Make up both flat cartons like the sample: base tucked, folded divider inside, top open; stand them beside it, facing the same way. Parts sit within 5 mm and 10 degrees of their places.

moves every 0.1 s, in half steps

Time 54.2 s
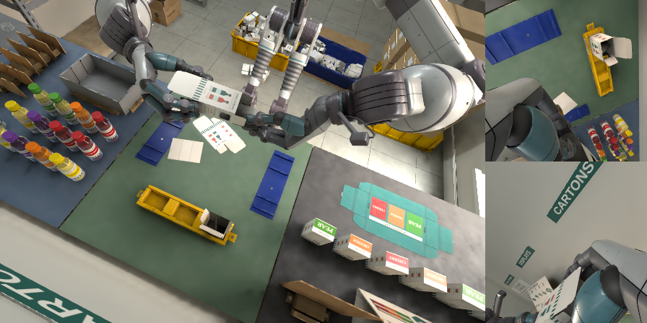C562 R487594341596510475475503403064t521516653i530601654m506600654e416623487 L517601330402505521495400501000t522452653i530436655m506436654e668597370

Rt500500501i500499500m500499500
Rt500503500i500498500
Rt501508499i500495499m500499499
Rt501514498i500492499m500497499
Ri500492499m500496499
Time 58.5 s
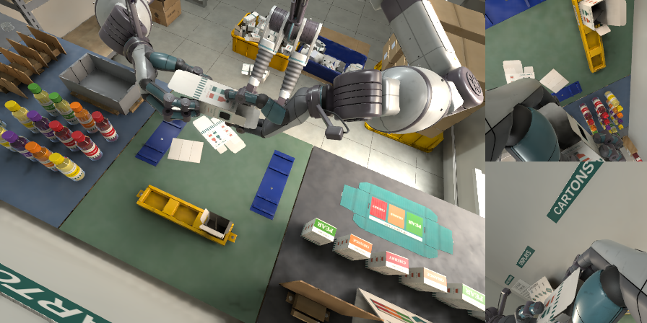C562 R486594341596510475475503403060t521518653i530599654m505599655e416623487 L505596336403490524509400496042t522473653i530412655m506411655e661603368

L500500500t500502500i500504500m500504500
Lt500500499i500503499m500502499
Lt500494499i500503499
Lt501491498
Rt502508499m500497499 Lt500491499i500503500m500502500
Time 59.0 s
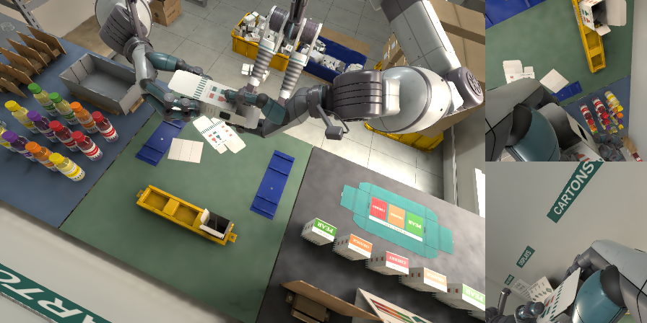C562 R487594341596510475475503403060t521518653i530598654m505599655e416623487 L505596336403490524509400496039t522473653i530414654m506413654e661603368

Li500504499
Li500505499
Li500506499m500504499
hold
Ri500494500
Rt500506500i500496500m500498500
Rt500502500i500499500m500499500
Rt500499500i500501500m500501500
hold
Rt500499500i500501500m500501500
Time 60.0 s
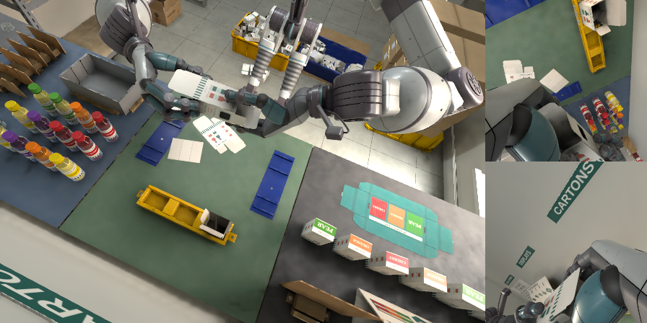C562 R487594341596510475475503403063t521516653i530600655m505600654e416623487 L505596336403490524509400496038t521472653i530414655m506414654e661603368

Rt500499500i500501500m500501500
Rt500497500i500503500m500503500
hold
Rm500501500
hold
R497500500
R487500501500500503500
R476500504
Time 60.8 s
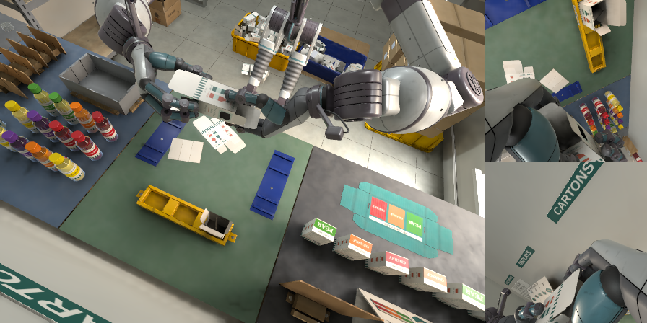C562 R486594341596510475475503403068t521514653i530603655m505602654e416623487 L505596336403490524509400496038t521472653i530414655m506414654e661603368

R470500506498498504500m500501500
R470502506t500502500i500498500m500498500
R480500502t500506500i500495500m500495500
R493500501t500509500i500491500m500491500
Rt500512500i500489500m500489500
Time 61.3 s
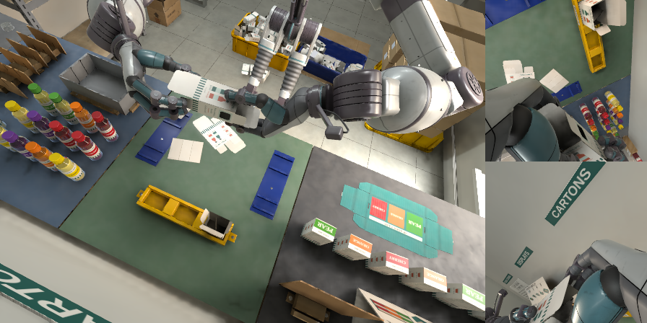C562 R480594342596512476476502403059t521518653i530598655m505597654e416623488 L505596336403490524509400496038t521472653i530414655m506414654e661603368

Rt500498500i500489500m500489500
Ri500489500m500489500
Ri500489500m500489500
Rt500503500i500500499m500501500
Rt500509499i500501499m500503499
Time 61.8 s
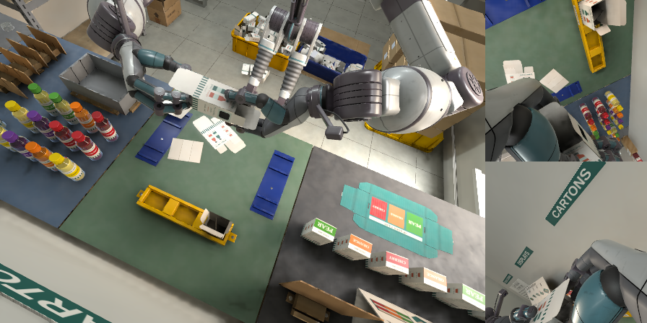C562 R480594342596512476476502403046t521517653i530583655m505583655e416623489 L505596336403490524509400496038t521472653i530414655m506414654e661603368

hold
Rt500510499i500497500m501498499
R509502497i500496500
R516502496t500504500i500497500 Lt501492499m500502499
R516502496t500502500i500498500m500498500
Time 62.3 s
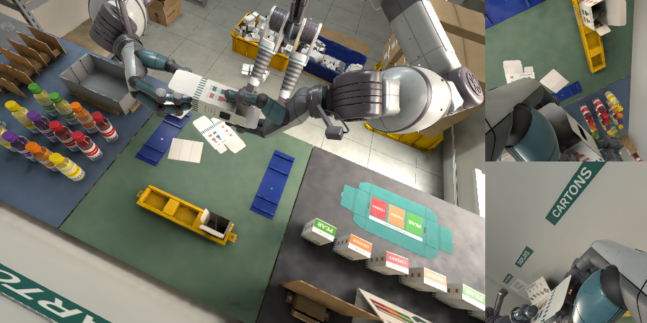C562 R481594342596512476476502403034t522529652i530583654m506584653e416624488 L505596336403490524509400496038t521472653i530415655m506414654e661603368

R501500499t500502500i500498500m500498500
R471498508t500503500i500497500e493494513
R440494515t500505499m500498500
R420490520t500505499i500497499
R424490519504500499500t500506499
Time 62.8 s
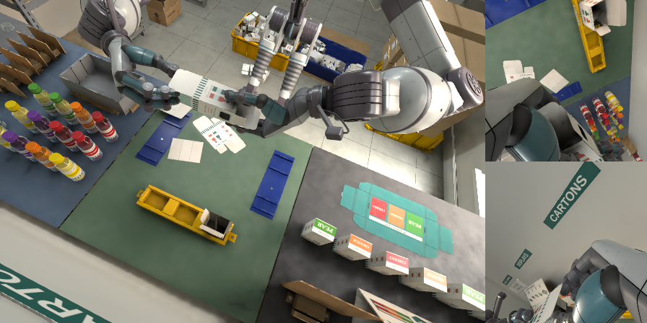C562 R472593344596512476476502403026t522534652i530579654m506582653e415623491 L505596336403490524509400496038t522472653i530414655m506413654e661603368

R452494510527498488500t500498501i500505501m500503501
R480496502553496478500
R494496497566496471500e471426486
R497498497570496470500t500498501
R493500498570496470500
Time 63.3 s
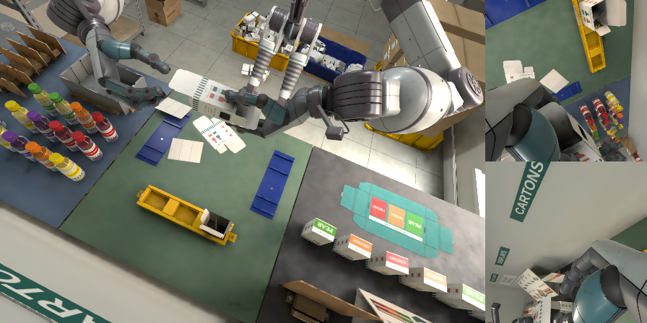C562 R466592346598502482483546413032t521532653i530584655m506584654e409610490 L505596336403490524509400496038t522472653i530414655m506413654e661603368

R494500500570496470500
R496500498569496471500
R499498499569496471500e500458459
R497498500569496471500
R496496501569494471500
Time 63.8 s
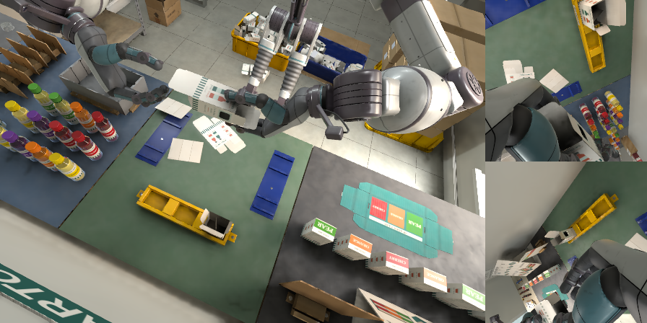C562 R464590346597485480505590457032t521532653i530584655m506584654e409600481 L505595336403490524509400496038t522472653i530414655m506413654e661602368

R497500500566494471500
R497498500559496475500
R499500499536496486500
R500500500e502490487
hold
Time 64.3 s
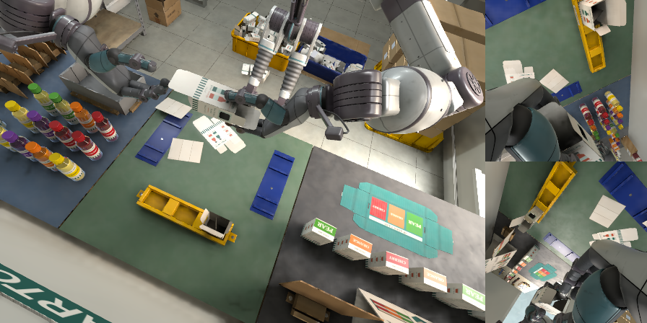C562 R464590345595478476522597496032t521532653i530584655m506584654e411596473 L505596336403490524509400496038t522472653i530414655m506413654e661603368

hold
R500502500473502512500t500499500i500502500m500501500
R503502500446506524500t500495500i500505500m500505500
R504502502433506531500t500492500i500508500m500508500
R506500503431506532500t500489500i500510500m500511500e489522552
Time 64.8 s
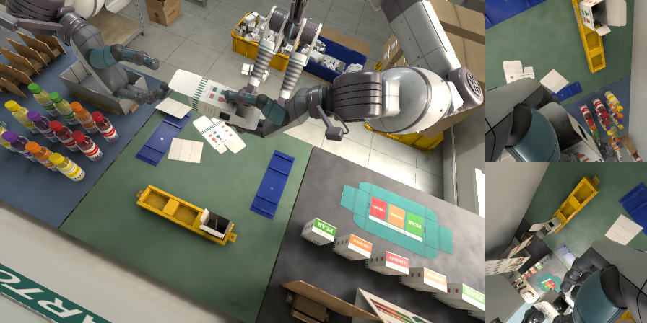C562 R464591346597484480509594467040t521528653i530588655m506589654e409599479 L505596336403490524509400496038t522472653i530414655m506413654e661603368

R504500504430506533500t500488500i500511500m500511500
R504502504430506533500t500489500i500511500m500510500
R504502504430506530500i500507500
R506502503431506529500e503542544
R507502504431508529500
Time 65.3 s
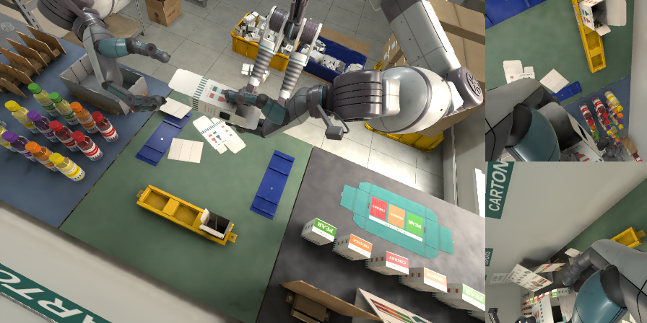C562 R465592346598500481484556419067t521514653i530602655m506602654e408607490 L505596336403490524509400496038t522472653i530414655m506413654e661603368

R505500506430508530500
R505504506431506532500
R511504503435506528500
R537508493458504517500e526552498
R566510482e516522482
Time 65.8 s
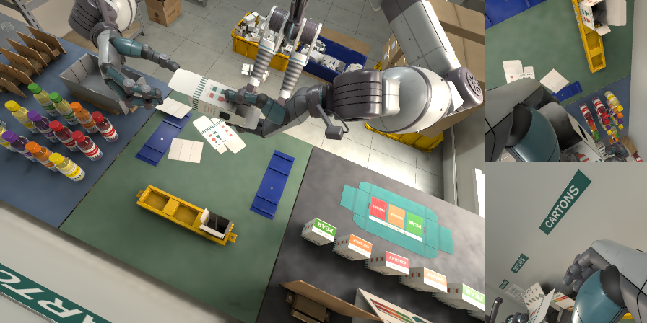C562 R469593347596512473473501404068t521514653i530602655m506602654e413622495 L505596336403491524509400496038t522472653i530414655m506413654e661603368

R570506478e508504473
R559508483t500504500i500498500m500498500e506504478
R530506491500500500500t500508500i500495500m500495500e503502489
Rt500511500i500491500m500492500e502498496
Rt500512500i500490500m500490500
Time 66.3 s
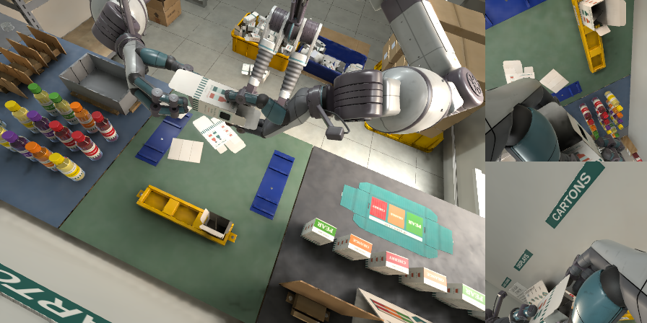C562 R480594343596512473473500404057t521520653i530597655m506597654e415622491 L505595336403490524509400496038t522472653i530414655m506413654e661603368

Rt500510500i500489500m500489500
Rt500509500i500489500m500488500
Rt500509500i500488500m500488500
Rt500500499i500499500m499500500
Rt500505499i500496499m500499499
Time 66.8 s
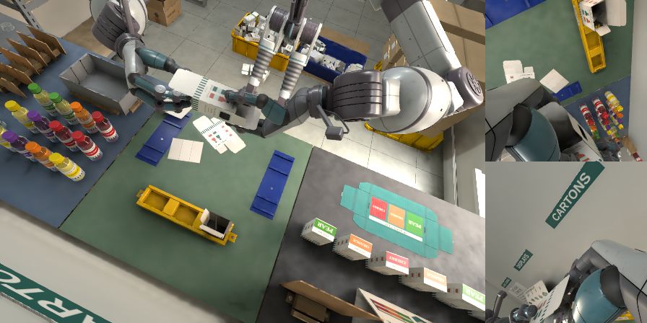C562 R480594343596512473473500404028t521533653i530582655m506582655e415622491 L505596336403490524509400496038t522472653i530414655m506413654e661603368

Rt500507498i500495498m500498499
R503500500i500493499
R509500497
R516502496t500499500i500500501m500500501
R513502496t500499500
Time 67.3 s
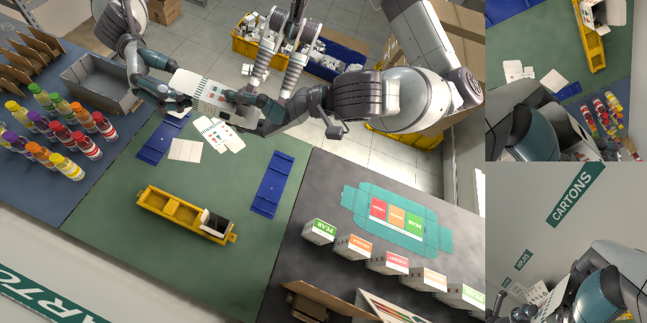C562 R482594343596512473473500404018t522540652i530577654m506580654e415622490 L505596336403490524509400496038t522472653i530414655m506413654e661603368

R503500500t500499501i500501500m499500500
R471496508t500498501i500502500m500501500
R440492518t500495501i500504500m500502500
R422490522t500494501i500506501m500504501
R424492522503500497500e488490528
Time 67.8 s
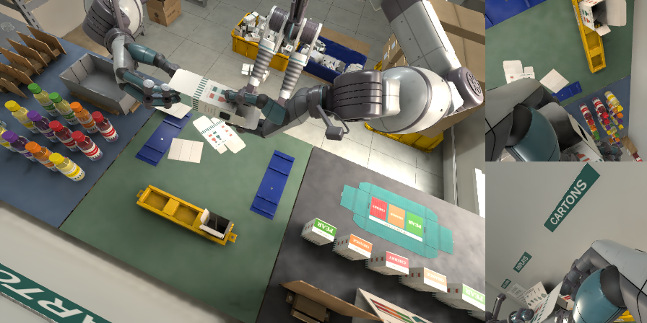C562 R473593345595512473473500404026t521535653i530581654m506582654e414623494 L505596336403490524509400496038t522472653i530415655m506413654e661603368

R452496513526498487500m500502500
R480496502553496475500t500498500
R494496497566494468500t500499500
R497498497569494468500
R494500500569496468500
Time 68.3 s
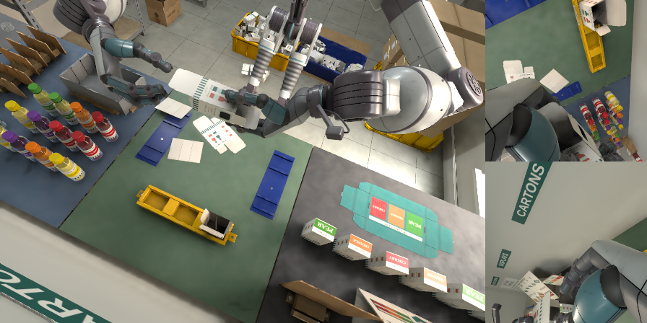C562 R466592347598503478479538410031t521532653i530584655m506584654e409610493 L505596336403490524509400496038t522472653i530415655m506413654e661603368

R494498500569496468500e490448469
R494500500569494468500
R496498498569494468500
R499500499569494468500
R497498500567494469500e504470458
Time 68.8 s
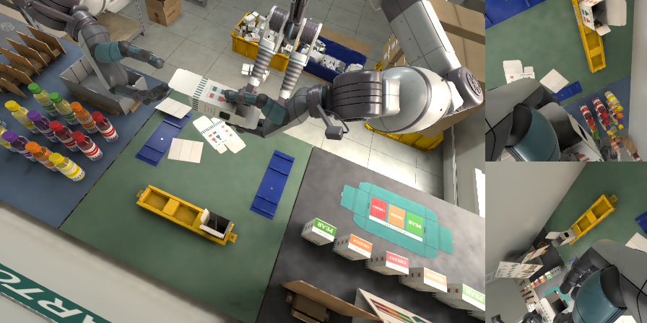C562 R465591347596485478504589456032t521532653i530584655m506584654e408601484 L505596336403490524509400496038t522472653i530415655m506413654e661603368

R497498500563494471500
R496498501557496473500
R500500500536496483500
R500498500
hold
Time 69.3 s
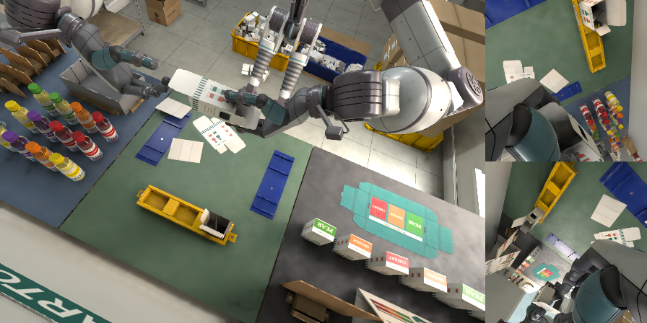C562 R464590347594477474523597494032t521532653i530584655m506584654e409597477 L505596336403490524509400496038t522472653i530415655m506413654e661603368

hold
R520502492
R541504486499498499500 Lt500492499m501502501
R554506482497498497500e509508480
R551508482e509508483
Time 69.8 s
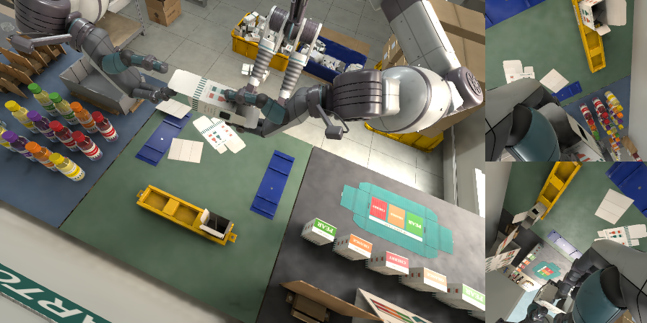C562 R469590345594476475523597493032t521532653i530584655m506584654e411598474 L505596336403491524509400496038t522472653i530414655m506413655e661603368

R547506486499500499500e508506485
R540506490499500499500t500502500i500497500m500499500
R524506494499500499500t500501500i500499500
R509508497499500496500t501504499i500497499
R500508500499500496500t500501500i500498500m500499500
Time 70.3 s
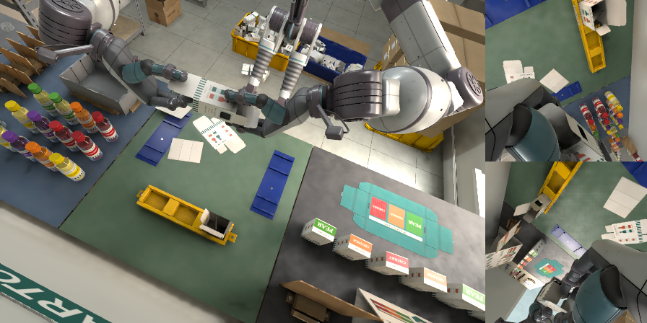C562 R479592342593474476525597491029t521533653i530582655m506583654e412600472 L505596336403490524509400496038t522472653i530414655m506413656e661603368

R497510500499500496500t500504500i500496500m500496500
R499510499497500494500m500495500
R500514500497500491500t500504500i500497500
R499512501499500496500t500501500m500500499
R497510500500500503500t500503499i500497499m500501500
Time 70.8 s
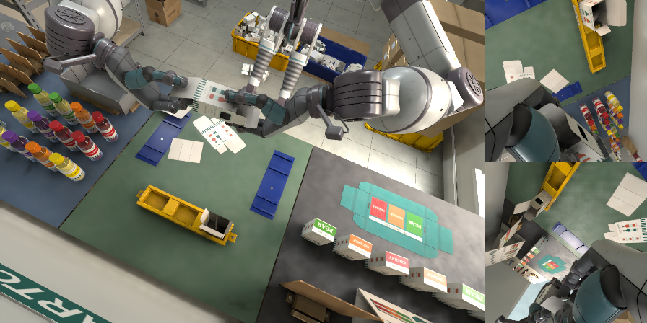C562 R479595342592468476530595490020t522537653i530577655m506578654e413604472 L505596336403491524509400496038t522472653i530414655m506413656e661603368

R500510500504500516500t500501499i500499499m500501500
R506512500508500526500t500499500i500502500m500501501
R503508500510502531500t500496501i500506501m500502501
R500508500509502533500m500502500
R497506500509500533500t500497500 Lm500503498
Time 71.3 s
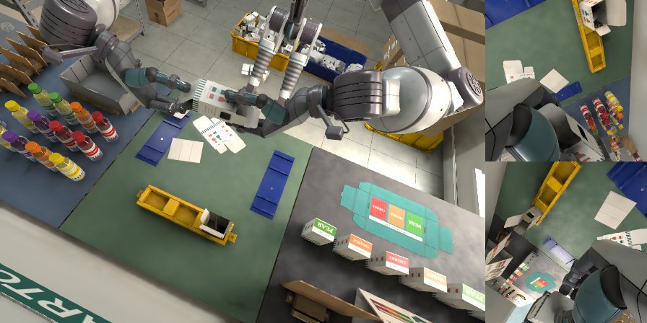C562 R479598342596489474510599495026t521535653i530580655m506581655e412596471 L505596336403491524509400496038t522472653i530414655m506413656e661603368

R497506500508500531500t500498500e495450486
R497502500509500530500
R499498501508502529500
R501496501508500529500t500501500
R501496501508500529500
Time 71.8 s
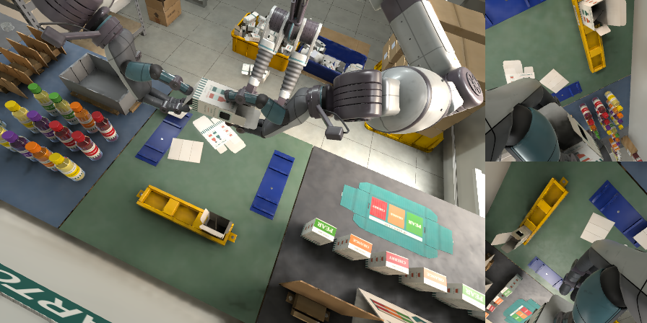C562 R478600343595516474484599502028t521533653i530581655m506582654e411585468 L505596336403490524509400496038t522472653i530414655m506413654e661603368

R501496499508500526500
R501498499506502524500t500503500i500497500m500499500
R501496499t500505500i500496500m500496500
R503496500501500501500t500504499i500497499m500499500
R503498500500498494500t501507498i500495498m500498499
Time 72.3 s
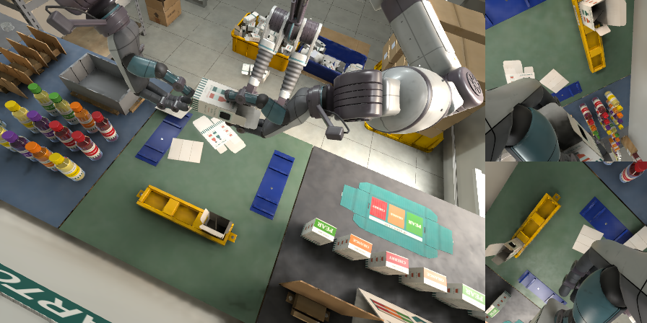C562 R478600343591531474469595506021t521537653i530578655m506579654e412579465 L505596336403490524509400496038t522472653i530414655m506413654e661603368

R503500500499500493500t501509498i500493498m500497499
R501498499499500496500
Ri500497500
Rt500503499i500499500
Rt499493502i500506502m500501501
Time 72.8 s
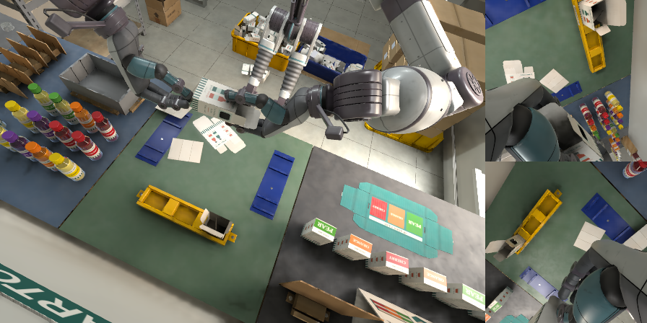C562 R479599342593528475472596506008t522546651i530572653m506576653e412580465 L505596336403490524509400496038t522472653i530414655m506413654e661603368

R500502500499500499500
R503504500496500490500
R508506500494500479500
R510508502494500473500
R508508500494498473500e498536516 Lt501492499
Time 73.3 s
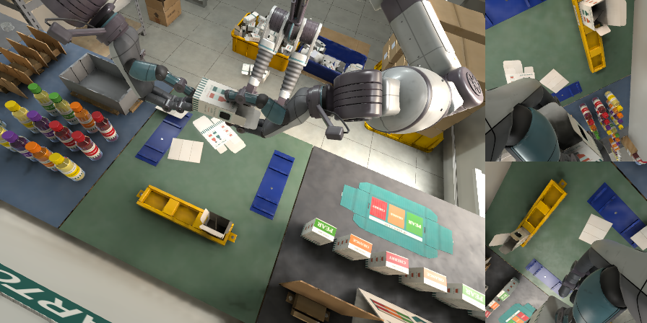C562 R480600342595516474484599502018t522539653i530577655m506577654e411586467 L505596336403490524509400496038t522472653i530415655m506413654e661603368

R506506500492498474500e500532514
R504506499494500476500
R504502499494500476500
R504504499495500477500
R504504499494500479500
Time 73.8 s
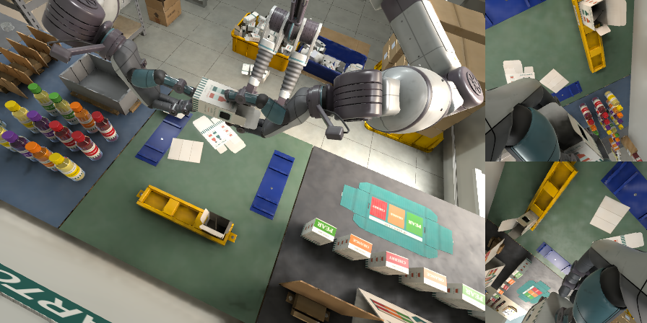C562 R482600342596494474505600497018t522539653i530578655m506577654e412594470 L505596336403490524509400496038t522472653i530415655m506413654e661603368

R504500499494500479500
R500498500495500480500
R496494501496500484500i500499499
R491494503496500490500
R491494503497500494500
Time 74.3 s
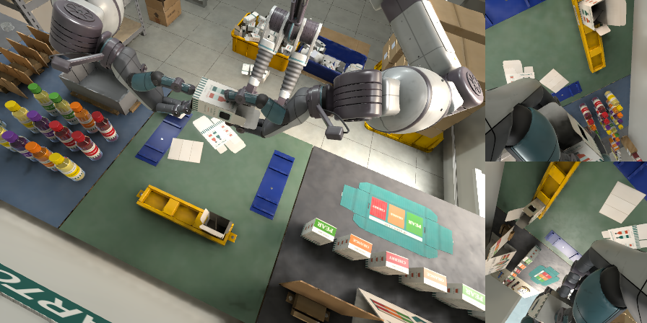C562 R481599342595479475520598493018t521539653i530577654m506578654e413601472 L505596336403490524509400496038t522472653i530415655m506413654e661603368

R491492503500500500500
R496492501503500506500m500499500
R503490500505500517500
R509492497506500524500i500500501
R510492496505500523500
